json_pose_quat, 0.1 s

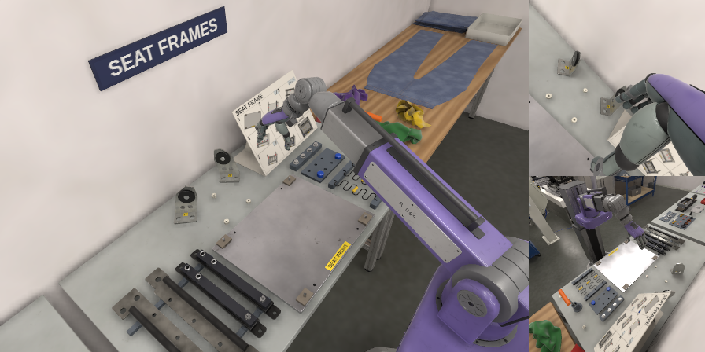R 712 -141 322, 0 -1 -100, 99 17 0, 84, tips 15 -2 122, 21 96 121, 4 97 123, -12 97 120, -28 96 101. Base. Camera 163 560 999, 48 -56 -68, -79 -62 -4
{"arm": {"position": [0.712, -0.141, 0.322], "rotation": [0.001, 0.644, 0.765, -0.003], "gripper": 0.084, "thumb": [0.015, -0.002, 0.122], "index": [0.021, 0.096, 0.121], "middle": [0.004, 0.097, 0.123], "ring": [-0.012, 0.097, 0.120], "little": [-0.028, 0.096, 0.101]}, "base": [0.000, 0.000, 0.000]}

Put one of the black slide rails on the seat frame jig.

{"arm": {"position": [0.700, -0.091, 0.285], "rotation": [0.000, 0.556, 0.831, -0.001], "gripper": 0.065, "thumb": [0.015, 0.009, 0.122], "index": [0.021, 0.085, 0.123], "middle": [0.004, 0.086, 0.123], "ring": [-0.012, 0.086, 0.120], "little": [-0.027, 0.089, 0.104]}}
